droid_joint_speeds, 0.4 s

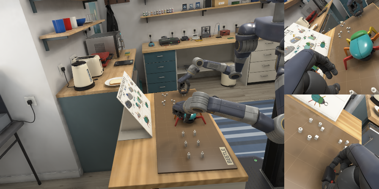R joints 90 37 -81 108 44 -71 7, 453 -308 858, 1 16 -99, 100 0 1, 18, tips 15 23 124, 15 68 125, 6 44 66, -10 40 59, -21 40 53. L joints 54 58 -66 81 95 -74 -56, 530 177 941, 9 -24 -97, -33 91 -26, 16, tips 15 -31 124, 23 -62 125, 6 -62 125, -10 -40 66, -21 -39 60. Torso joints 563. Base. Camera 643 1006 1480, 8 -90 -42, -99 -4 -12

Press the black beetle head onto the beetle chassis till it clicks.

[-0.37, 0.07, 0.05, 0.24, -0.26, -0.22, 0.52, 0.97, 0.000, 0.000, 0.000, 0.000, 0.000, 0.000, 0.000, 0.003, -0.009, 0.000, 0.004, -0.003, -0.001, 0.002, -0.003, 0.00, -0.01, 0.00, -0.01, 0.00, 0.00, -0.01, 0.83, 0.000, 0.000, 0.000, 0.000, 0.000, 0.000, 0.000, 0.000, 0.000, 0.000, 0.000, 0.000, 0.000, 0.000, 0.000, 0.003, 0.000, 0.000, 0.000]
